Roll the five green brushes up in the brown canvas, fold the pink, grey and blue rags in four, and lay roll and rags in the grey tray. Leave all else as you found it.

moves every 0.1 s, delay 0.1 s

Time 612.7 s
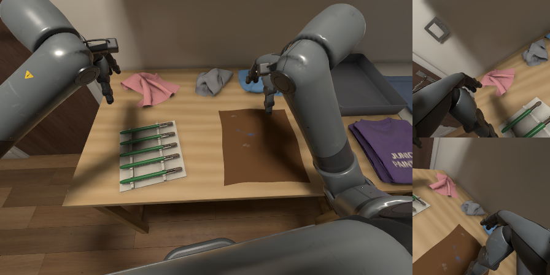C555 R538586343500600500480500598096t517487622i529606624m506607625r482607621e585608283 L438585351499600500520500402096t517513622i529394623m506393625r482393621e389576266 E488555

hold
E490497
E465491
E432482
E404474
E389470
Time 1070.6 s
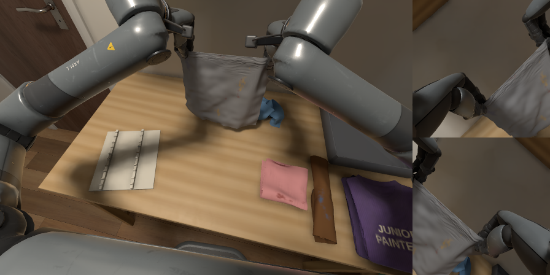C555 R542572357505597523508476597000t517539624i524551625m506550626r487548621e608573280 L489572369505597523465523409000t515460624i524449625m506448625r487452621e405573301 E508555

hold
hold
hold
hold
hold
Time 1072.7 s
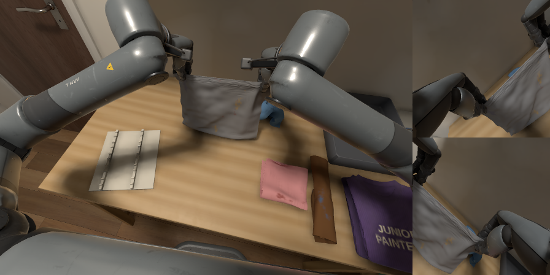C555 R540585346502600510508490599000t517540624i524551625m506550626r487548621e608580276 L487585358502600510465510407000t515460624i524449625m506448625r487452621e401577296 E508555

R497514484495500501500 L497513484496500501500
R496513484495500501500 L497513484496500501500
R496513483495500501500e502504495 L496513484495500501500
R496514484495500501500e503504494 L496513484495500501500
R496513485496500501500 L497514484495500501500
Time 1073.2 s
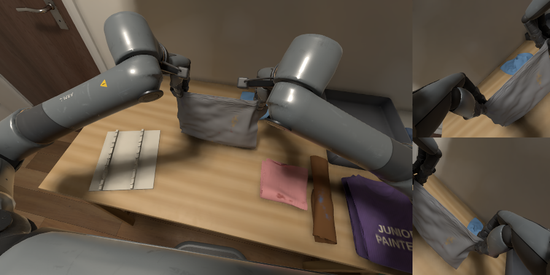C555 R538592337500600501508499600000t517540624i524551625m506550626r487548621e609583272 L485592349501600501465501406000t515460624i524449625m506448625r487452621e398579291 E508555

R496513485496500501500 L497513485496500501500
R497513484496500501500 L497513485496500501500
R497513484496500501500 L496513485496500501500
R497512485496500501500 L496512485496500501500
R496512485496500501500 L497512485496500501500
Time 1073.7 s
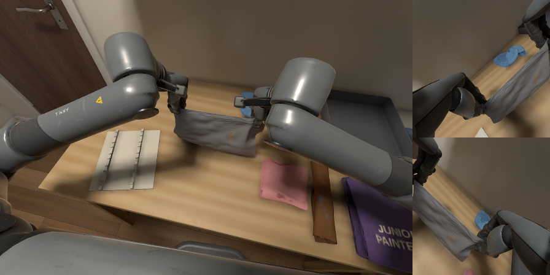C555 R536599328498600494508506599000t517540624i524551625m506550626r487548621e610587268 L483600340499600493465493407000t515460624i524449625m506448625r487452621e395581286 E508555

R496513485496500501500 L497513485496501501500e507525488
R496513485496500500500e490520490 L497513485496501501500e526554480
R497513485496500500500e479536485 L496514485496500501500e541565474
R497513485496500501500e473541481 L496514485496499502500e545558471
R497513484496500501500e472537479 L496514484496499502500e545547471
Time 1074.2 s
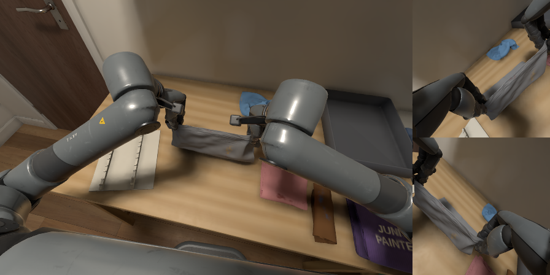C555 R534607319497599487508514599000t517540624i524551625m506550626r487548621e602601261 L481607332498599486464486408000t515460624i524449625m506448625r487452621e410606275 E508555

R497513484496500500500e473531479 L497513484496500502500e542536471
R496513485496500500500e475526479 L497513485496500502500e538527472
R496512486496500501500e478521480 L497512486496500501500e532520474
R498508491e488512488 L498507491e519511484
Re496504496 L499502497e506503496
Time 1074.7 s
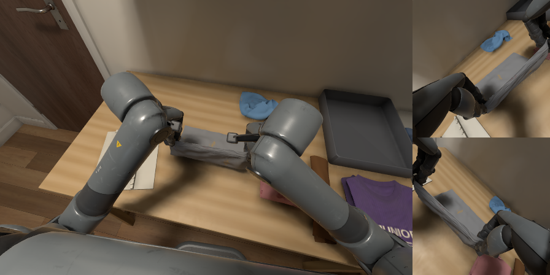C555 R532613311495598479508521597000t517540624i524551625m506550626r487548621e590613251 L479613323496598479465479409000t515460624i524449625m506447625r487452621e428620261 E508555

L500500500500500501500e501500501
hold
hold
L500500500
hold
hold
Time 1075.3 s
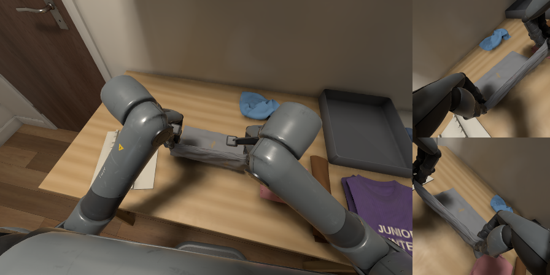C555 R532613311495598479508521597000t517540624i524551625m506550626r487548621e590613251 L479614323495598479465479409000t515460624i524449625m506447625r487452621e428619261 E508555

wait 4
R502502506496500501500 L502502507496500501500
R503505513493500502500e499497511 L504505514493500502500e503495522
R504507516491500502500e503493514 L505506518491500502500e493489528
R505507515491500502500e504492514 L505506518491500501500e488486529
R504507516492500502500e506491514 L504507519492500501500e490486526
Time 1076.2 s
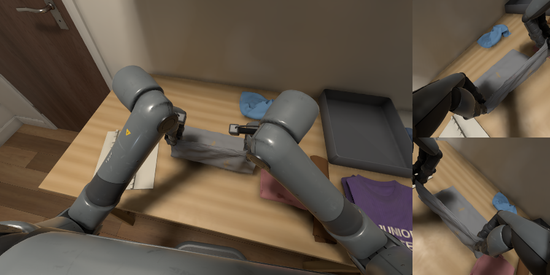C555 R533616316493595469507532595000t517540624i524551625m506550626r487548621e590611256 L480616328493595468466468412000t515460624i524449625m506447625r487452621e426615272 E508555

R504508517494500502500e509488515 L504508519494500501500e492486524
R504508519494500501500e511486515 L505508520494500501500e493485523
R505509519494501501500e510485515 L505509521494500501500e495485523
R504509519494501502500e509485515 L505509521494500501500e496484523
R504509518494500502500e508485514 L505509520494500501500e497483522
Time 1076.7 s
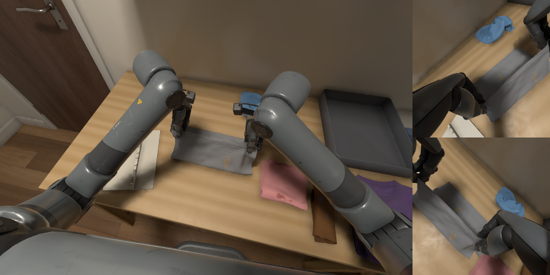C555 R535620325490590457506544589000t517540624i524552625m506550626r487548621e596604264 L483620339490589456467455417000t515460624i524449625m506447625r487452621e423607285 E508555

R504509515495500502500e506487512 L504508517495500501500e496484519
R504509511496500501500e505491508 L503509513496500501500e494486515
R502509509497500501500e503493507 L503509511497500501500e494486513
R502509509497500501500e502493507 L503508510497500500500e495486512
R503509509496500501500 L502509510496500500500e496486512
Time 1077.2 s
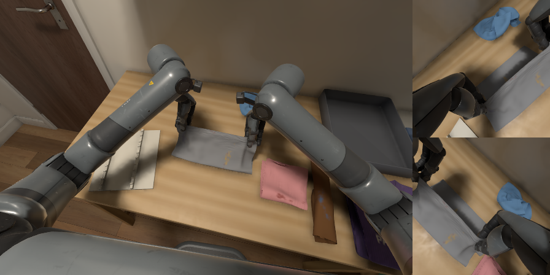C555 R537625332488585448505552585000t516540624i524552625m506550626r487548621e598598270 L485625347488585448468447421000t515460624i524449625m506447625r487452621e421598294 E508555

R503509510496500501500 L503509511496500501500e499486512
R502509510497500501500 L503509511497500501500e504490511
R502510509497500501500 L502509511497500501500
R501510508497500501500 L502509509497500500500
R501509507497500500500 L502509507497500500500
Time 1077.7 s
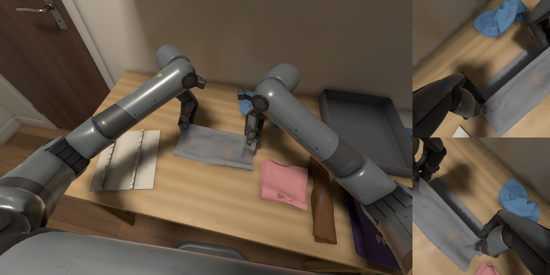C555 R538630337486581442504559581000t516540624i524552625m506550626r487548621e595597273 L486630353487580442469441425000t515460624i524449625m506447626r487452621e423594300 E508555

R502509506497500500500 L502510506497500501500
R502509506497500501500 L502509506497500501500
R502509506497500501500 L502509507497500501500
R501510506497500501500 L501509507497500501500
R501510506497500501500 L502509507497500500500
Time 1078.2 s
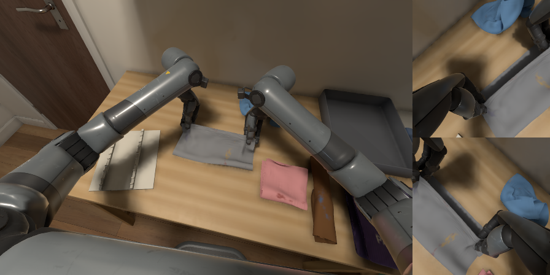C555 R539635341485577437503564577000t516540624i524552625m506550626r487548621e593597276 L487636357486576437470436429000t515460624i524449625m506447626r487452621e428593303 E508555

R502509506497500500500 L502509506497500500500
R501505503 L501505503
L500501501
hold
hold
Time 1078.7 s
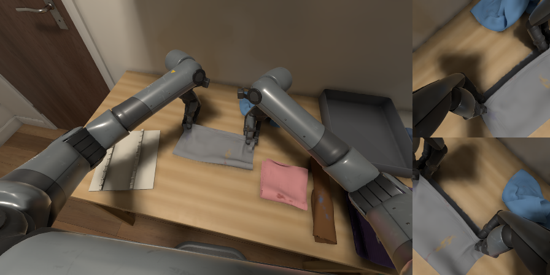C555 R539638343485574435502566575000t516540624i524552625m506550626r487548621e591597277 L487638359486574434470433432000t515460624i524449625m506447626r487452621e431592304 E508555

hold
R500500501 L501500502
R501499502t502511496i499493497m500496497r500502500 L501499503t503487495i499507497m500504497r500498500
R501498503t501502498i500502499m500504498r499507500 L501498502t503498498i500496500m500497498r499492501
R500498502t500492500i501505499m500511500r499510500 L500498502t502507499i501491500m500491499r499486500
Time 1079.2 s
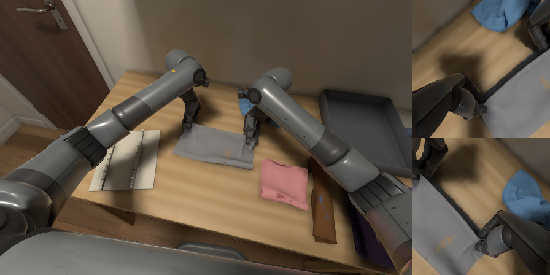C555 R539638343485574435503566575000t517540624i524552625m506551626r487548621e591596278 L488638360486574434470433432000t515460624i524450625m506447625r487451621e431592304 E508555

R500498502t500490500i501512500m500511500r499513500 L500498502t502509500i501487500m500490500r499488501
R501498503t500489501i501511500m500509500r499510500 L501498503t502510500i501487498r499492500
R502497507t500495500i501507500m500504499 L502496507t501505500i501493499m500497500r500496500
R503494512i500501500 L503494511i500498500
R504490517501500500500 L503491514501500500500
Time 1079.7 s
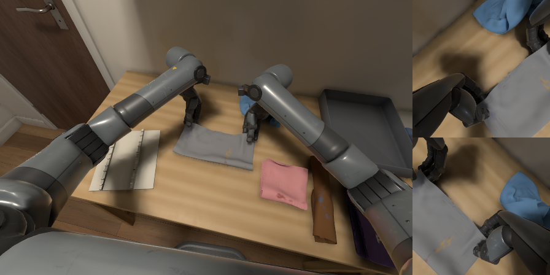C555 R540637346485574435503566575017t517530624i525564625m506563625r486563621e590594280 L488637362486574434470433432017t517470623i525436624m506437625r486437621e434590307 E508555

R504488517502500500500 L503488515502500500500
R502484511506500499500 L502485510506500499500
R501482503509500498500 L501482503509500498500
R500481499510500498500 L499481499510500498500
R500483499509500498500 L499483499509500498500
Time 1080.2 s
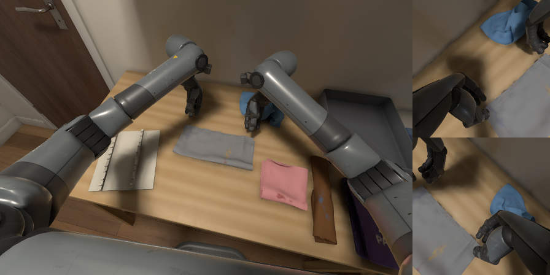C555 R541629352486581443504558581016t517530623i525563625m506563624r486563621e592592281 L489629368487580442469441425017t517470623i525437624m506437624r486437621e432588307 E508555

R500490500505500498500 L500491500505500498500
L500497500502500499500
R500501500500500500500
L500500500
R500499499501500500500t500497500i500503500m500503500r500503500 L500500499500501500500t500504500i500496500m500496500r500496500
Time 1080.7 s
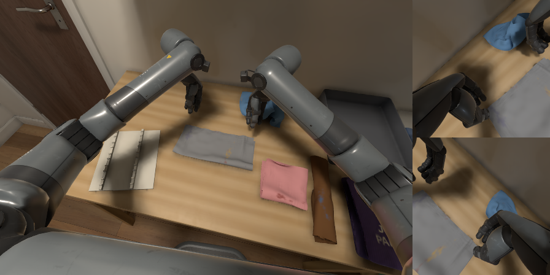C555 R541626352488585448505553585016t517530623i525563625m506563624r486563621e593592280 L489626368489585448468447421017t517470623i525437624m506437624r486437621e430589306 E508555

R504496498503498500500t500492500i501508500m500508500r499509500 L499497497503506499500t500509500i501491500m500491500r499491500
R509494496506495499500t500487500i501513500m500513500r499513500 L497495495506512498500t500514500i501486500m500487500r499490500
R511493495508494498500t500483500i502516500m500514500 L496494494507514497500t500514500i501486500m500486500r499487500
R512493495508494498500t500482500i502518500m500516500r499513500 L496494494507515497500r499490500
R512493495507495498500t500484500i501515500m500515500r499514500 L496494494508515497500
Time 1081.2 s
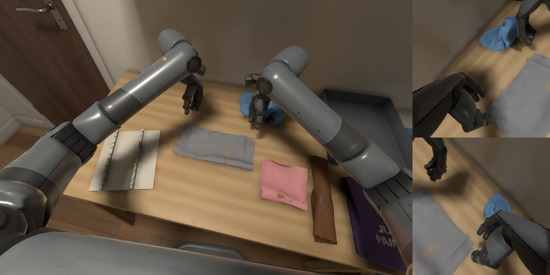C555 R545623351493590456500544590046t517515624i526579625m506578624r485576621e599592276 L488624366483589458452455424046t517484623i526422625m506422624r485423621e424589304 E508555

R511494495507495498500m500511500r499513500 L496494494508514497500
R511494495507494498500 L495494494507514497500
R511493495508494498500 L495494494507514497500
R511493495508494498500 L495494493507515497500
R512494494507495498500 L496495493507515497500
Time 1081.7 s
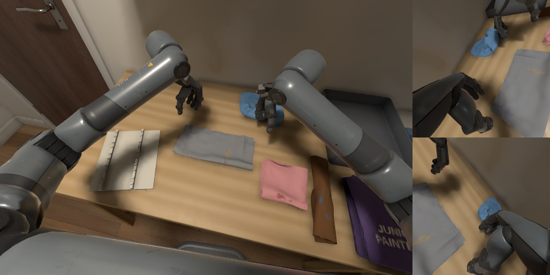C555 R552620349501595470491530595072t517502624i528591625m506591624r484590621e606592268 L486621363479595477430469435052t517487623i527419624m506419624r484419621e416590299 E508555

R514495494506495500500 L496498492505514496500
R515497492505495501500 L497502491502514495500
R515497492505496501500 L497503491501515494500
R516498492506496501500 L497503491501515494500
R516498491506495501500 L497504490502515494500
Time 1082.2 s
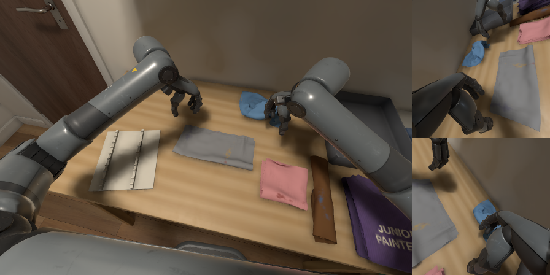C555 R560618345503598481483519597072t517502624i528591625m506591624r484591621e613591257 L484621359483598490412481457052t517487623i527419624m506419624r484419621e410591293 E508555

R516498491505495501500 L497504490502515494500
R516497492505496502500 L496503490501514495500
R516498492505496502500 L496503491501514495500
R516498492505496501500 L497504491502515494500
R516498492505495501500 L497503491502515494500
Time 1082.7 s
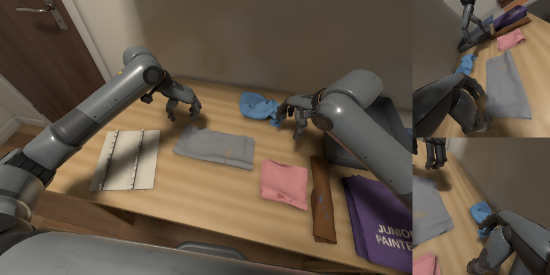C555 R569617341501600492474508596072t517502624i528591625m506591624r484591621e619589244 L482623354492600496402492483052t517487623i527419624m506419624r484419621e406593288 E508555

R516498491505495501500e509492476 L496504490501515495500
R516498491505496501500 L497504491501514495500
R518498491504495501500 L498504493501512496500
R520499490502494501500 L499504495500510497500
R521500489502493500500 L500504496499509498500
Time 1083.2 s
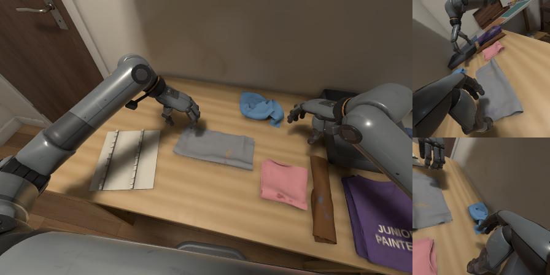C555 R578616336499600501464499593072t517502624i528591625m506591624r483591621e623585231 L481625349501600500400501509052t517487623i527419624m506419624r484419621e405594286 E508555

R520501490502494500500 L500503497500508498500
R512500494500496500500 L500502498500505499500
R504500498
R500500500500500500500
L500500500
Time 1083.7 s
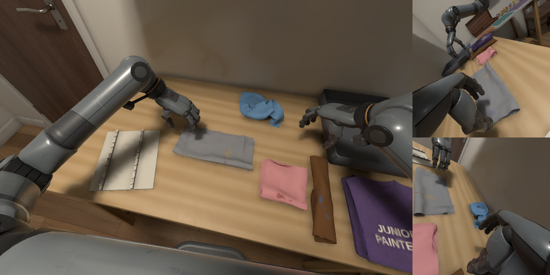C555 R584616333499600502457497590072t517502624i528591625m506591624r483591621e624583226 L481626348503600499402503519052t517487623i527419624m506419624r484419621e405594287 E508555

hold
hold
hold
L500507499500501499500t500497500i500501500r500502500
L501513498500502498500t500493500i500503500m500502500
L502515498499502498500t500498500i500501500m500501500
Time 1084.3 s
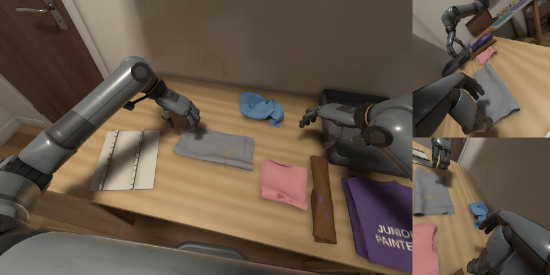C555 R584616333499600502457497590072t517502624i528591625m506591624r483591621e624583226 L481628348504600499402504520050t517486623i527420624m506419624r484420621e406595286 E508555

L501515498499502498500t500501500i500501500m500502500
L501515498500502498500m500501500
L501515498500502499500
L501513499500502499500
L500511500
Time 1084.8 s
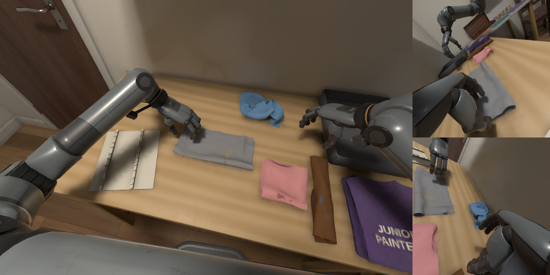C555 R584616333499600503457497590072t517502624i528591625m506591624r483591621e624583226 L482637347507600497403508523048t517485623i526421624m506421624r485421621e407597285 E508555

L500511499
L500510499
hold
hold
L500500500
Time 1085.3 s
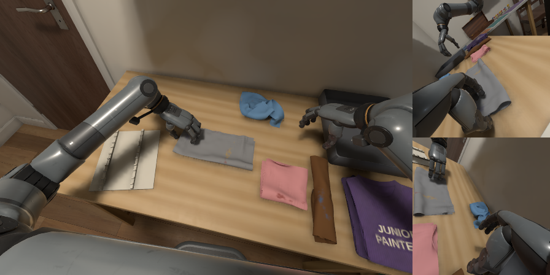C555 R584616333499600502457497590072t517502624i528591625m506591624r484591621e624583226 L482641347508600498403508524048t517485623i526421624m506421624r485421621e408598284 E508555

hold
hold
L500501500
L500502500
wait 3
L500501500
L500502500
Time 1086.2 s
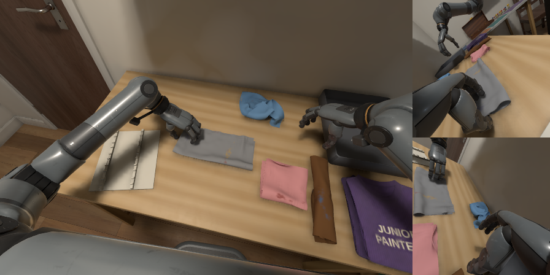C555 R584616333499600502457497590072t517502624i528591625m506591624r483591621e624583226 L482642347508600498403508524048t517485623i526421624m506421624r485421621e408598284 E508555

hold
hold
L500502500
L500503500
hold
Lt499500501
R500500501
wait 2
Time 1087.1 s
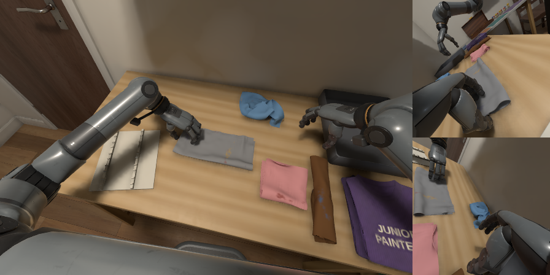C555 R584616333499600503457497590072t517502624i528591625m506591624r484591621e624583227 L482642347507600498403507524048t517485624i526421624m506421624r485421621e408599284 E508555

L499504500
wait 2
L501504500t500497500i500503500m500503500r500503500
Lt500495499i500505500m500505500r500505500
L502504500r500505500
L502504499t500495500i500505500m500505500r500505500
L503504499t500495500i500505500m500505500r500505500
L503504499m500505500r500505500
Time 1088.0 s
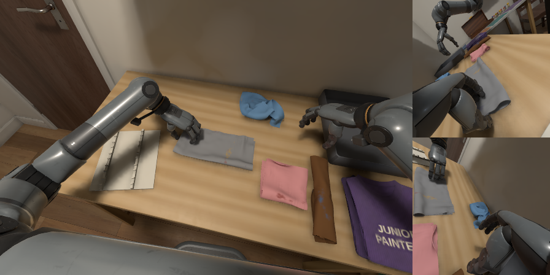C555 R584616333499600503457497590072t517502624i528591625m506591624r484591621e624583227 L483642347507600498403507524041t517484624i526427625m506427624r485427621e408599284 E508555

L503504499t500494500i500504500m500505500r500505500
L503504499i500504500m500505500r500505500
L504504499t500493500i500504500m500505500r500505500
Lt500493500i500504500m500505500r500505500
L503504499t500492499i500504500m500505500r500505500
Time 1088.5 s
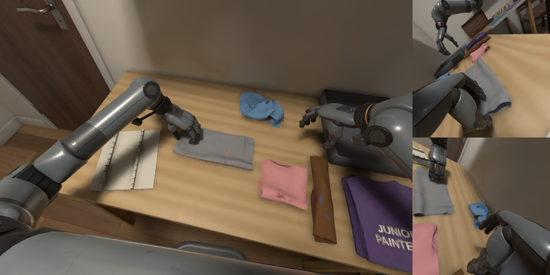C555 R584616333499600503457497590072t517502624i528591625m506591624r484591621e624583227 L484642347507600498403507524032t516483624i525433625m506435624r486435621e409599284 E508555

Lt500491499i500504500m500505500r500505500
L503504499i500505500m500505500r500505500
Lt501493500i500505500m500505500r500505500
L503503498t501494500i500505500m500505500r500506500
Lt501493500i500505500m500505500r501506500
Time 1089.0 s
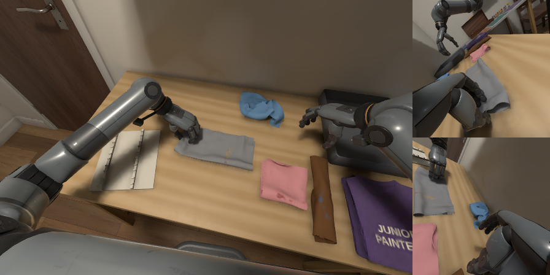C555 R584616333499600503457497590072t517502624i528591625m506591624r484591621e624583227 L484642347507600498403507524019t516477624i525440625m506443625r487443621e409599284 E508555

L502503499t501493500i500505500m500505500r501506500
Lt500493500i500505500m500505500r501506500
Lt500492500i499505500m500505500r500505500
Lt500492500i499505500m500505500
Lt500491499i499506499
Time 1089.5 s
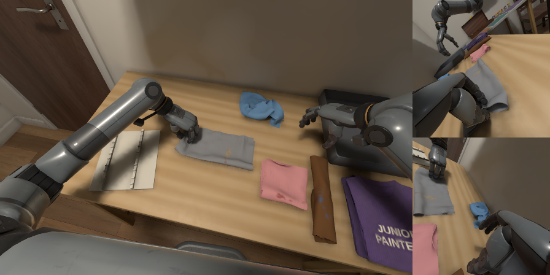C555 R584616333499600503457497590072t517502624i528591625m506591624r484591621e624583227 L485642346507600498403507524005t516470624i524447625m506450625r487451621e409599284 E508555

Lt501491499
Lt501490499
Lt501493498m500502499
Lt501487496i499506498m500503498
Lt502483494i499509496m500505497
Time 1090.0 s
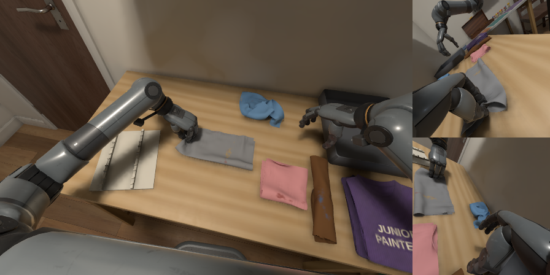C555 R584616333499600503457497590072t517502624i528591625m506591624r484591621e624583226 L485642346507600498403508524000t516466624i524450625m506452625r487452621e409599284 E508555

Lt502481494i499510496
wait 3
L501500499
L501497499
L501494500
L501492500
